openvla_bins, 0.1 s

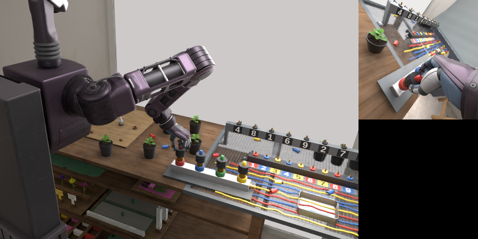R 5 113 1236, -5 89 44, 100 5 0, 19, tips 13 18 104, 12 62 105, 5 37 60, -8 33 54, -18 33 49. Base. Camera 773, 5 -89 -45

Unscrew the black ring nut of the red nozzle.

128 128 128 130 90 110 13 128 128 128 128 127 128 128 128 128 128 128 128 128 128 128 128 128 128
